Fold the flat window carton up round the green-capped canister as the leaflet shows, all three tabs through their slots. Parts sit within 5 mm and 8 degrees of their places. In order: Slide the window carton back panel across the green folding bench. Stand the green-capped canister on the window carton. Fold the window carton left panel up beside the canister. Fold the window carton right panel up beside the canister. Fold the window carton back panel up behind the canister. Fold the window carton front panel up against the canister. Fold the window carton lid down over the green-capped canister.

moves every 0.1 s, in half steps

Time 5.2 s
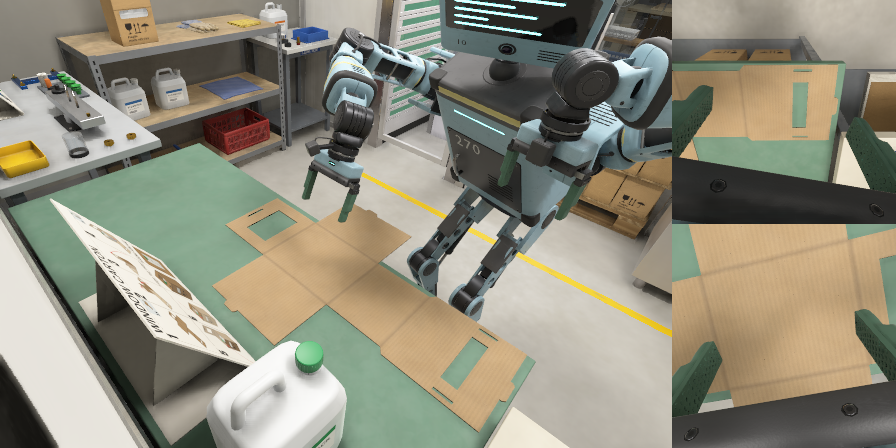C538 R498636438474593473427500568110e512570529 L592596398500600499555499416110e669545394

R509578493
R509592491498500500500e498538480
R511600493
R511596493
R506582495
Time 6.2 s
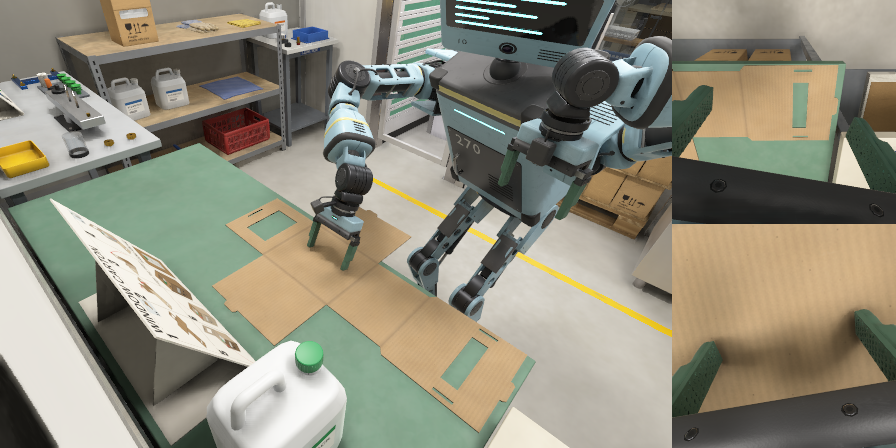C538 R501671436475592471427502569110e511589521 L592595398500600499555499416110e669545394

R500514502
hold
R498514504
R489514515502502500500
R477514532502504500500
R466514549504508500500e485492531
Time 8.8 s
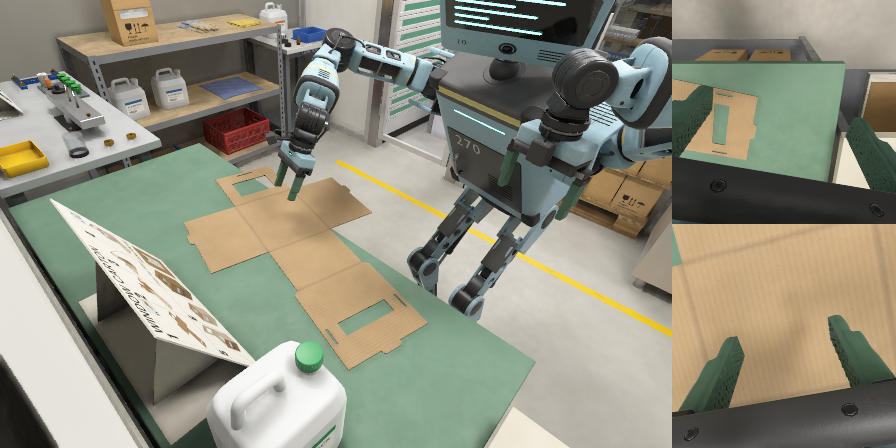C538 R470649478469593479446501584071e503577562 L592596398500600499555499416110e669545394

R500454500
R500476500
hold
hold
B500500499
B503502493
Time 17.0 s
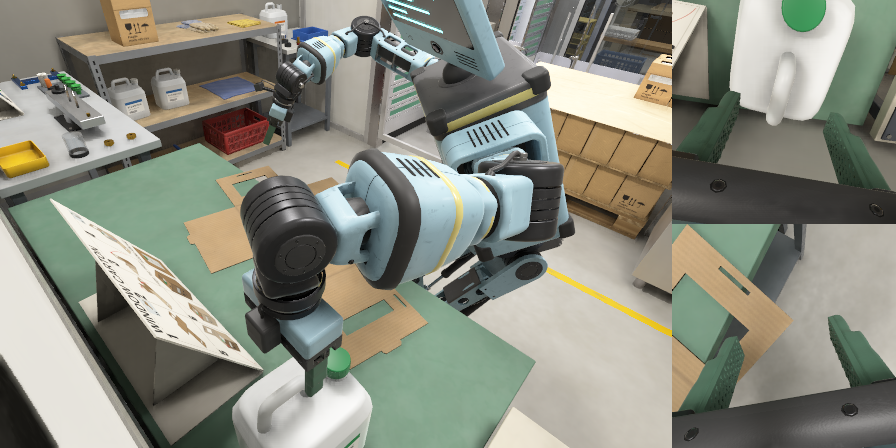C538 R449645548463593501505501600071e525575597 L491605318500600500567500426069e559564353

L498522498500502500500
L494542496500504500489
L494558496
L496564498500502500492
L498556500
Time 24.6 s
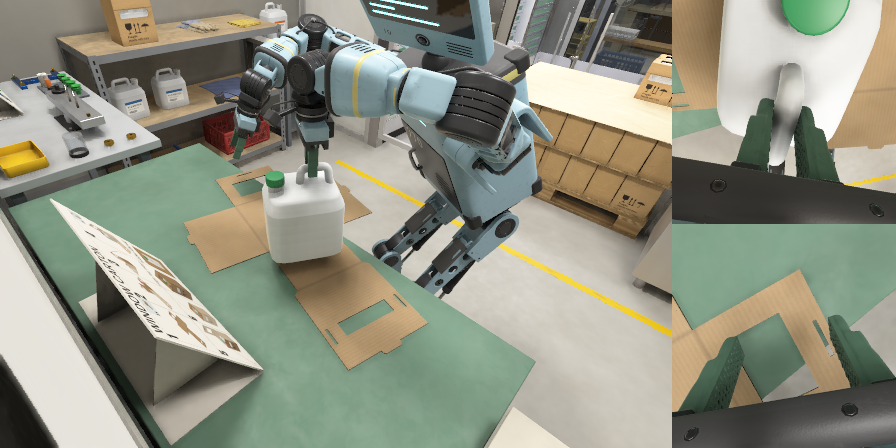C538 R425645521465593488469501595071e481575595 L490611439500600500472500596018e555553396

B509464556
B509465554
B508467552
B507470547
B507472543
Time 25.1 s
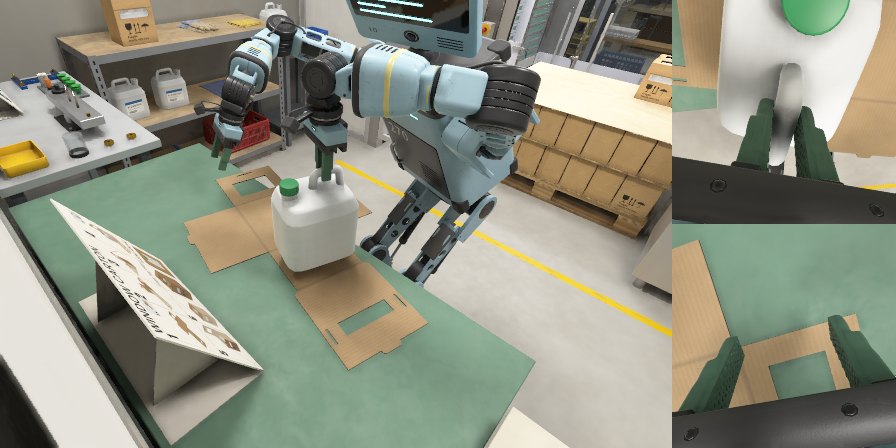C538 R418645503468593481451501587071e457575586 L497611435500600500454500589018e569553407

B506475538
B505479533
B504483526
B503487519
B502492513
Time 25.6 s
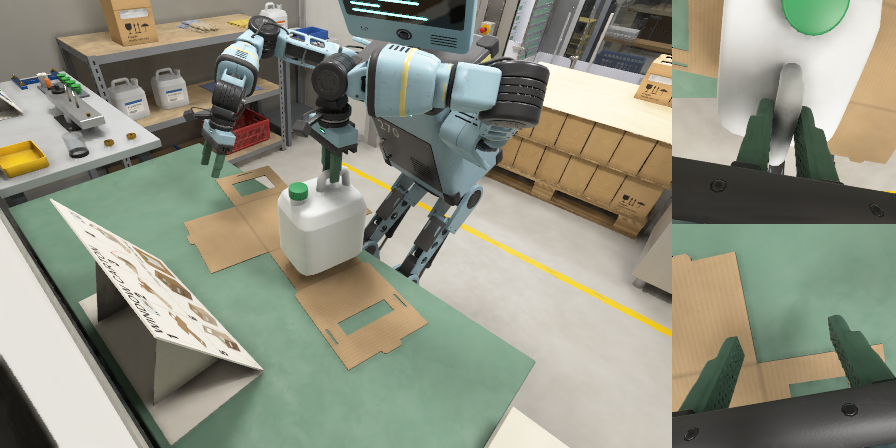C538 R415645493470593478442501582071e444575579 L501611434500600500445500583018e576553414

hold
hold
hold
hold
hold
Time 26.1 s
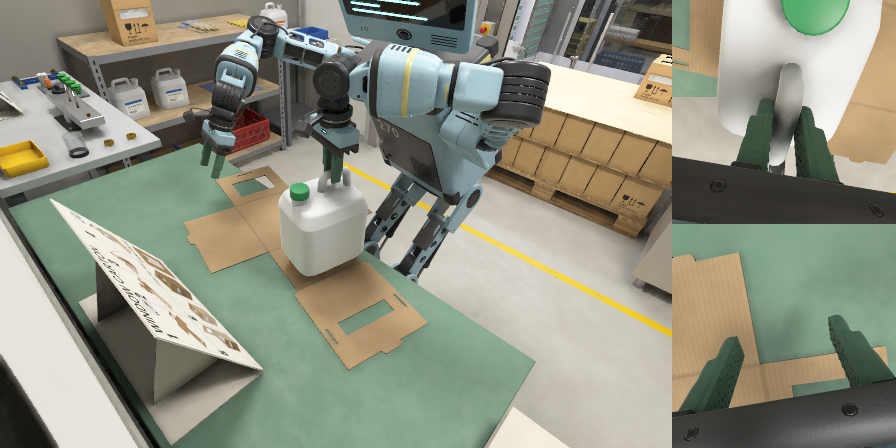C538 R415645492470593478442501581071e444575578 L501611434500600500444500583018e576553414

hold
hold
R498510478500500502500
R494520451498502504500
R494532425496502506500
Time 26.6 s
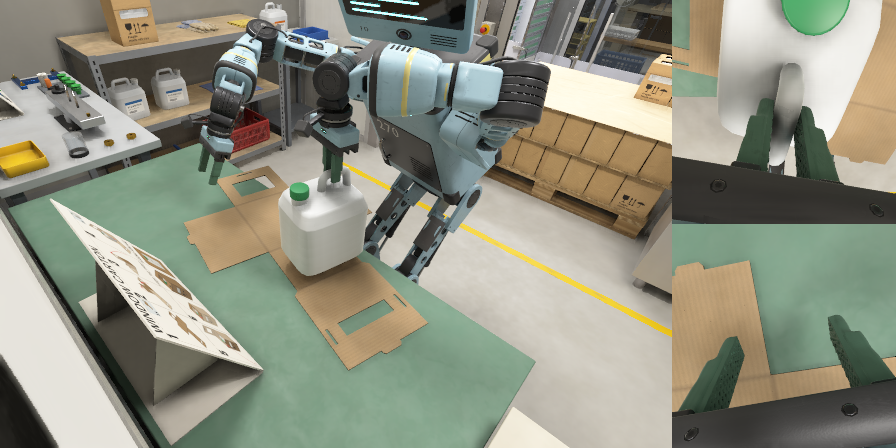C538 R414648486468592477443501582071e444576573 L501611434500600500444500583018e576553414

R492538407495502508500
R491542399495502510500
R491540397493502509500
R490538401493502509500
R490538405495502508500
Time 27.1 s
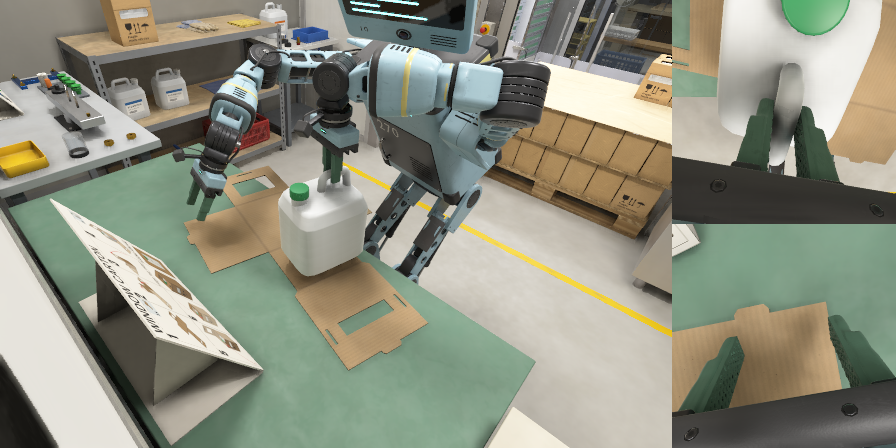C538 R411659459461588474444500583071e449587548 L501611434500600500444500583018e576553414

R492530425495502508500
R497522446
R496508472
hold
hold
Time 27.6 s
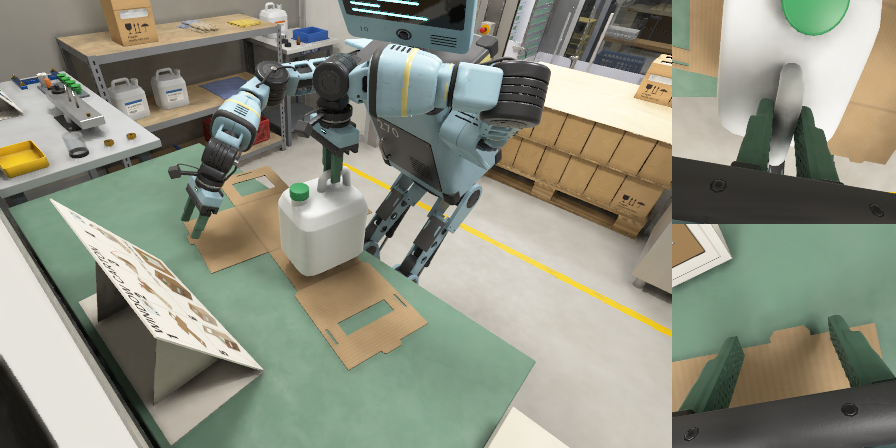C538 R410663449459587473445500584071e455595535 L501611434500600500444500583018e576553414

R500500502
R500502500500502502492 L500502500
R494514497 L498520502498500500500
R491528493500500500493 L498540504496502502500
R491536493 L498548502e493528485
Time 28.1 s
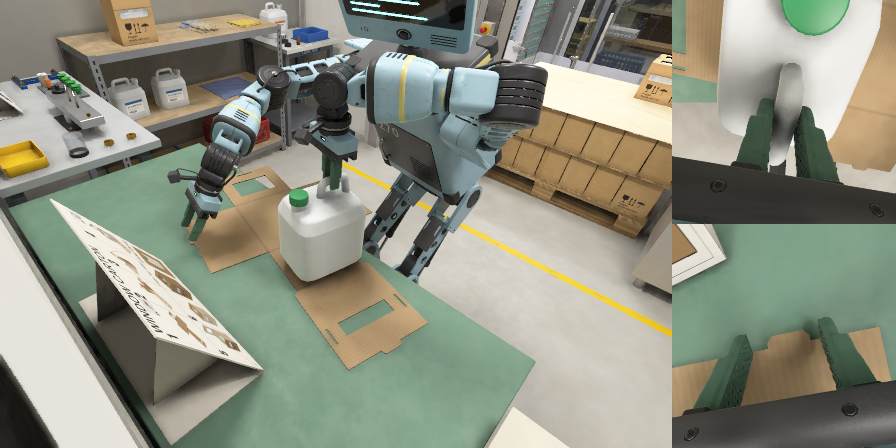C538 R409667448458587473446500584055e456598534 L501617434499600498445501584018e576554414

R493532493 L498544502e492538481
R496526498 L500536500e491532485
R498518500 L500526500
R500510500 L500516502
hold
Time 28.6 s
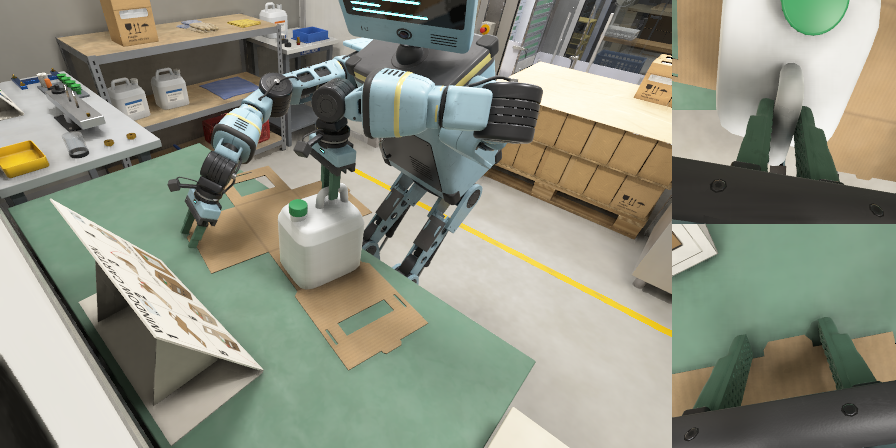C538 R408672448458586473446500584055e458602531 L500623434499600498445501584019e574560411

R500504500500502500460
R500504500500500500460
R500504500502500500460
R498504502502500500460
R500504500
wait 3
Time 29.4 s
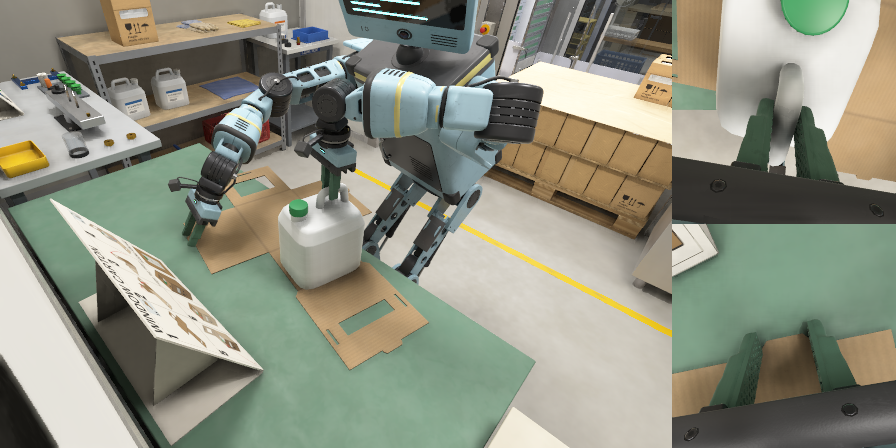C538 R408672448458586473446500584039e458602532 L500623434499600498445501584018e574560411

R500482500493500511500
R502458502484500525500e475440530
R508438505479500534500
R513434509477498538500
R521434514473498538500
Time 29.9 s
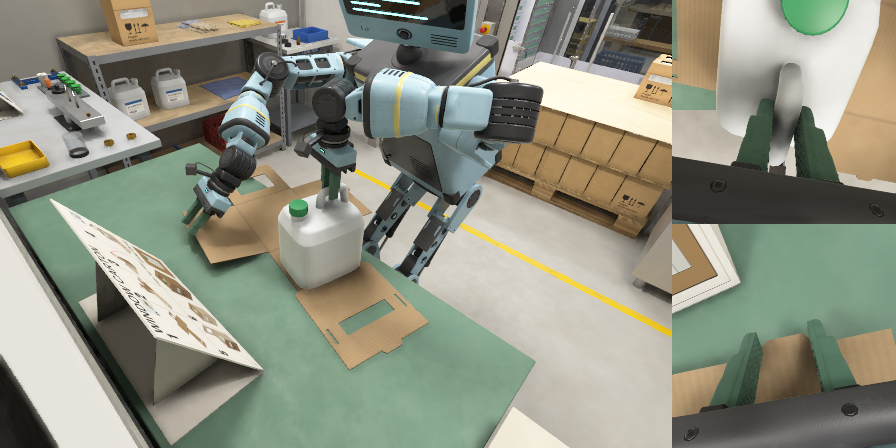C538 R410660449437568462447499585039e454589538 L500623435499600498445501584018e574560411

R527436516473496538500
R533436517472496540500
R539440517473496538500e492484519
R544446520475498534500e497486512
R548450522480498528500e506472501
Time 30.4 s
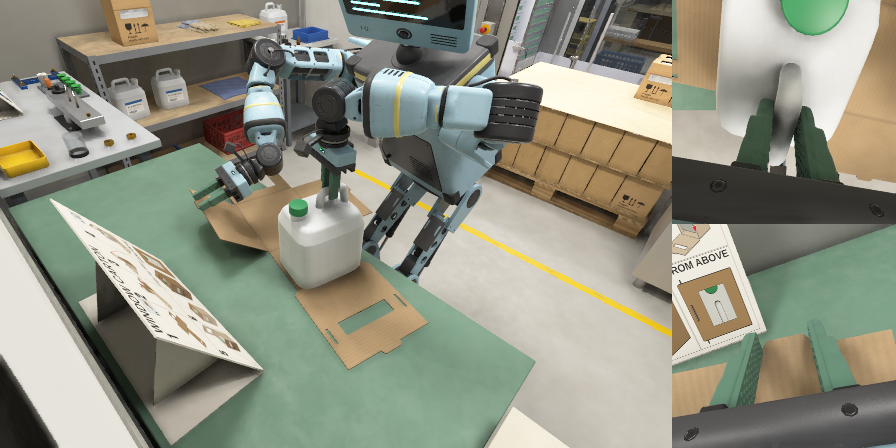C538 R417643455419529449447499585039e451583544 L500623435499600498446501584018e574560411

R552458527486498519500e517454489
R556462529491498511500e521448488
R557470533e514454501
R559476533503500494500e509460509
R563484536509500487500e504462518
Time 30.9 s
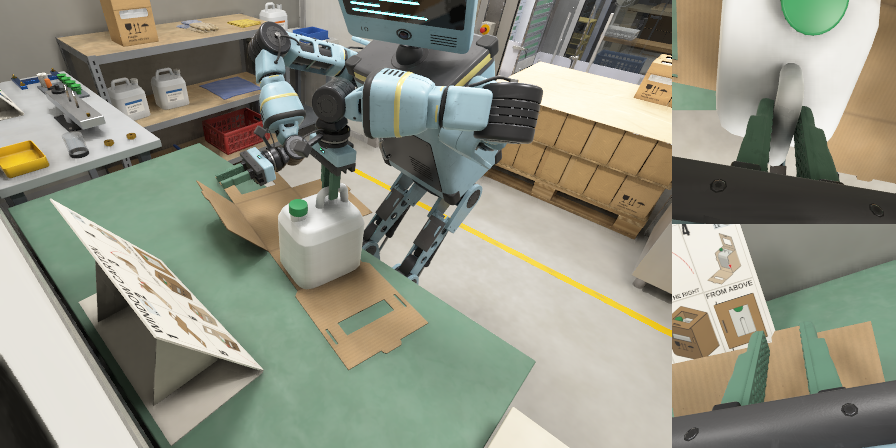C538 R432633464417517446445501584020e455571544 L500623435499600498446501584018e574560411

R559488537511502485500e504464518
R536496525509502489500
R509500507
hold
R498502498500500500500 L498500498500500500500
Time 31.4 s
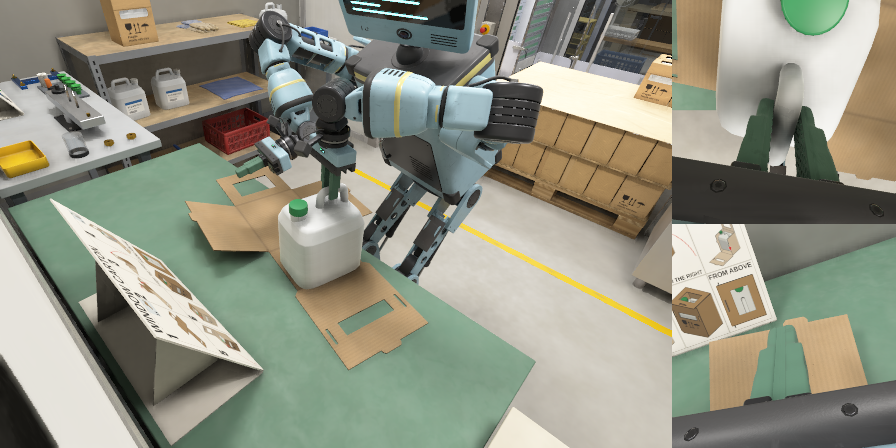C538 R440631469419526448446500584000e455566547 L500623435499600498446501584018e574560411

hold
hold
hold
hold
R485508491507500491510
R467516481514500481527
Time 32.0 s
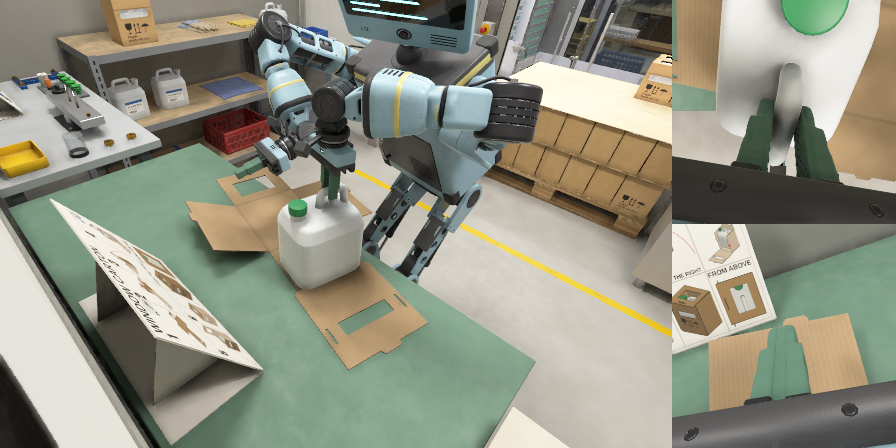C538 R439632468420530448446500584003e455566547 L500622434499600498446501584018e574560411

R452524472518502473500
R441532465523502466528e485520515
R433536462528500460500e485524511
R435534462528500458521e490530495
R437530460526500460500
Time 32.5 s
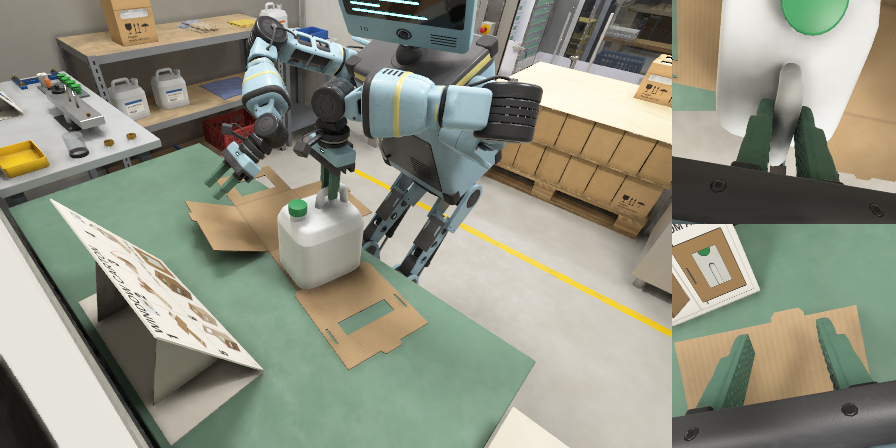C538 R423640458434563459446499584060e452571549 L500622434499600498446501584018e574560411

R443530463523500464511
R458522472519500471500
R471516481512500479500
R485508491507500489500
hold
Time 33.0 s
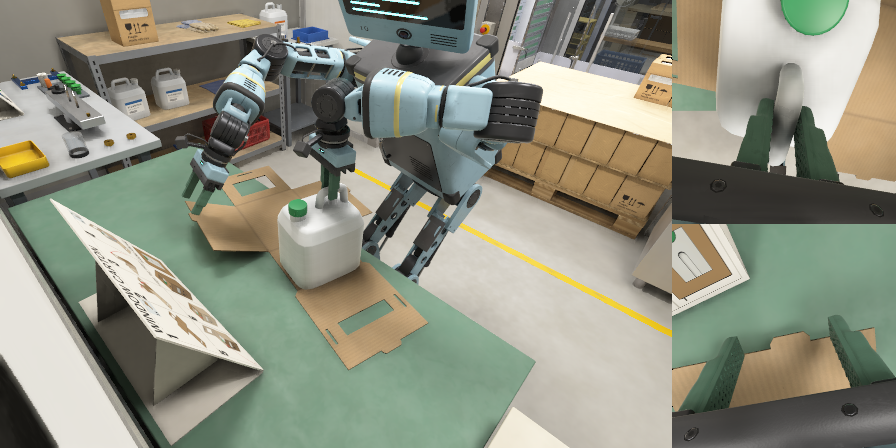C538 R413645452452582469446500584071e454580541 L500623434499600498446501584018e574560411

hold
R500500502
R498502502500500502491
R496514498498500500500
R494528496498498498490
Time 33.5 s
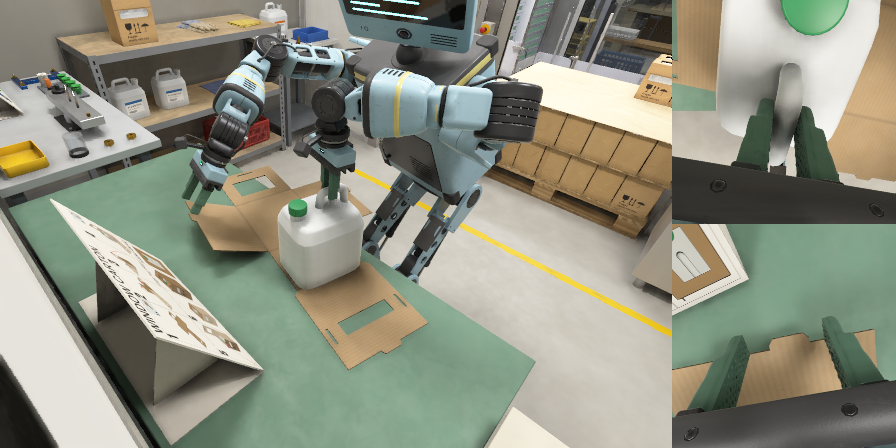C538 R413646451452582469446500584062e453580541 L500623434499600498446501584018e574560411

R492536497
R494534497498500500500
R498526498498500500500
R498518500
R500510500
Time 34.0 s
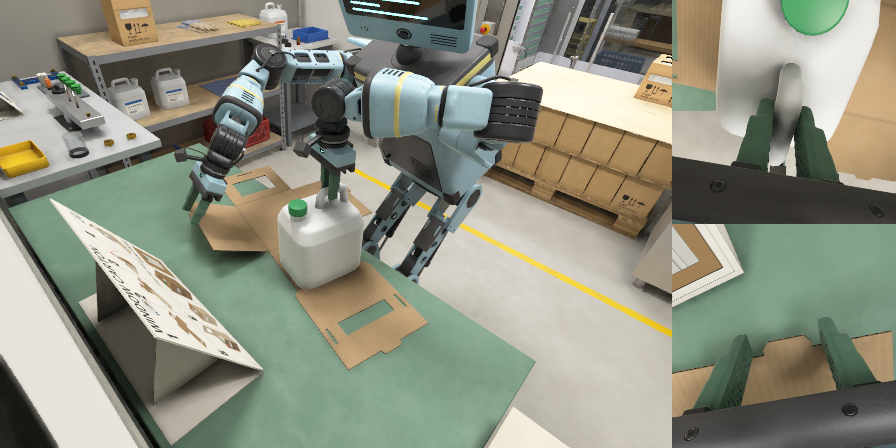C538 R412654451453582468445502584055e453585540 L500623434499600498446501584018e574560411

hold
hold
R500500500500500500460
R500500500500500500460
R500500500500500500460
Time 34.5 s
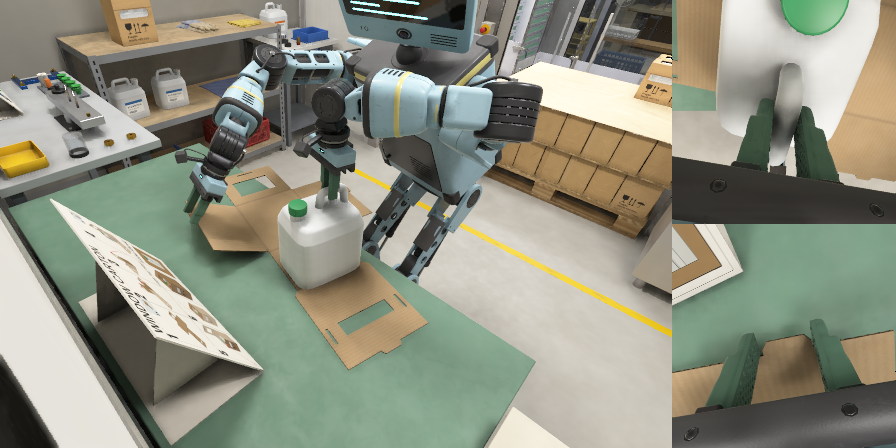C538 R412655451453582468445502584040e453586540 L500623434499600498446501584018e574560411

R500500500500500500461
hold
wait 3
R508482505493500511500
R517466512486500523500
R525458516481500529500e487468535
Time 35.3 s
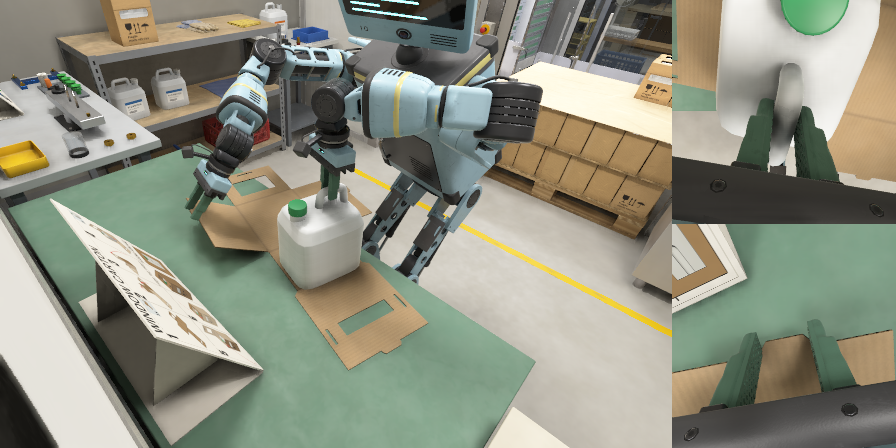C538 R413651452446576464446501584039e452581543 L500622434499600498446501584018e574560411

R529458517480500528500e487478535
R533458519482498527500e489480533
R536460519484498521500e494478526
R538464521489498515500
R538466523491498511500
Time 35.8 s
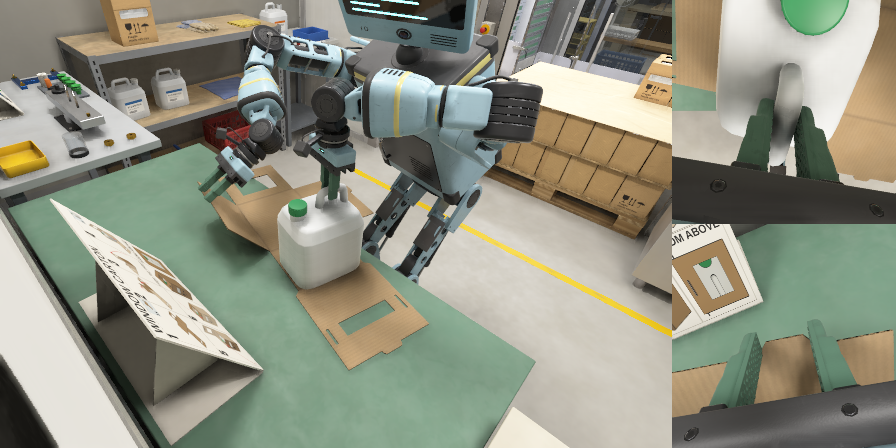C538 R422640458430555454446501584039e450575551 L500622434499600498446501584018e574560411

R538472525
R540476526e500474520
R544478526e503474516
R546482528500500496500e503476516
R546486530503500494500e503478516
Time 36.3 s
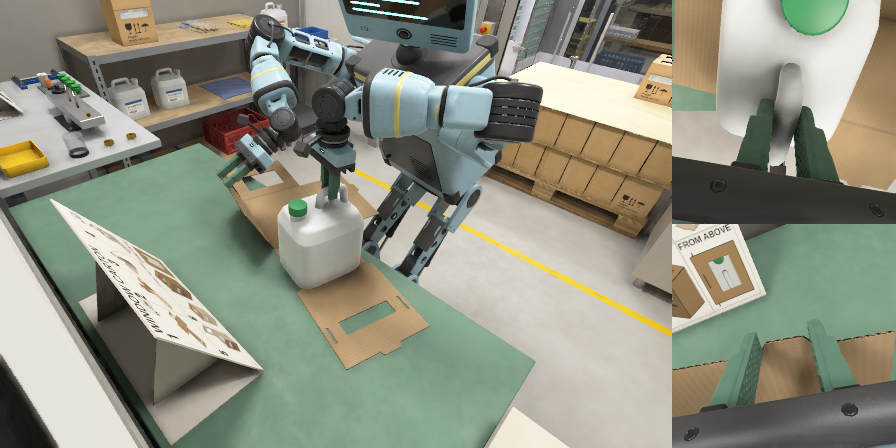C538 R433634465429553454446501584039e450569555 L500622434499600498446501584018e574560411

R546490528503498492500e500482518
R540496524503498492500e501486514
R533498519503498492500
R519500512 L500500500
R508498503500496498500
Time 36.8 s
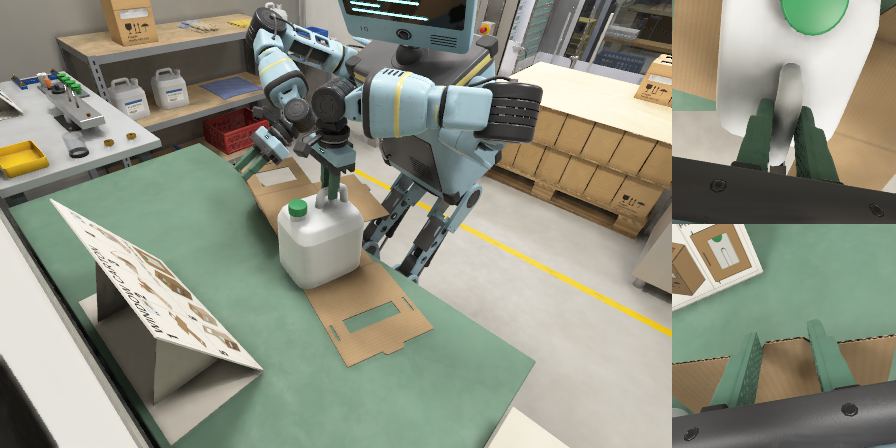C538 R442632471432558455446502584039e451566558 L500622434499600498446501584018e574560411

R502500500
hold
R500502500502502500500
hold
R502504500500502498517
